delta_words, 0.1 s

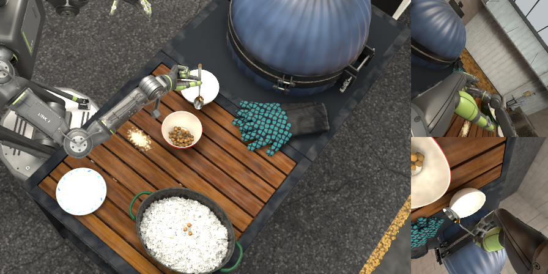R 99 1606 931, 96 21 16, -26 64 73, 0, tips 15 38 124, 24 52 125, 6 51 124, -10 43 56, -22 42 51. L -141 1431 1083, 8 3 -100, -100 -5 -8, 96, tips 15 12 123, 21 -106 124, 4 -106 125, -13 -107 122, -28 -104 102. Camera 2546, 7 91 41, 100 -8 0

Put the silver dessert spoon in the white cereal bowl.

R left 2 down 8 away 55 tipnear 3 ccw 5 tipright 1t500511496i499495498m500496498r500500500l500500500 L right 0 tipaway 0
